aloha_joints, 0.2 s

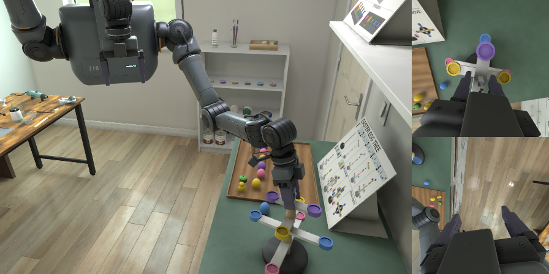R joints 149 3 -108 112 -50 49 -153, 316 55 522, 0 0 -100, 0 -100 0, 94. L joints 33 18 9 74 7 -96 26, 616 496 232, 18 21 -96, 76 -65 0, 41. Torso joints 687. Base. Camera 1252 145 816, -87 14 -48, 17 99 -1
[0.581, 0.309, 0.153, 1.290, 0.130, -1.680, 0.458, 0.44, 2.608, 0.060, -1.884, 1.953, -0.872, 0.859, -2.667, 1.00, 0.687, 0.000, 0.000, 0.000]

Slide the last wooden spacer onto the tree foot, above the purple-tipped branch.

[0.544, 0.306, 0.147, 1.376, 0.140, -1.733, 0.465, 0.44, 2.607, 0.060, -1.883, 1.954, -0.872, 0.859, -2.667, 1.00, 0.687, 0.000, 0.000, 0.000]
